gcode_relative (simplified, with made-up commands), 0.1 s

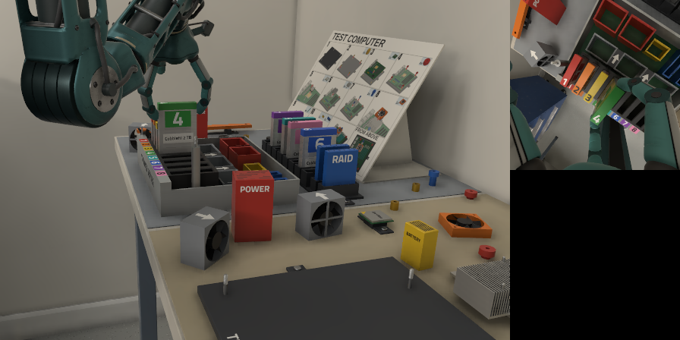R 224 336 147, 6 27 -96, 15 -95 -26, 123, tips 0 -116 131, 41 24 154, -40 23 154. Base. Camera 161 -608 331, 22 92 -32, 98 -22 3

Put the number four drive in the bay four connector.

G91 G1 X0.7 Y-0.4 Z-7.9 A0.0 B0.0 C0.0 S108.3
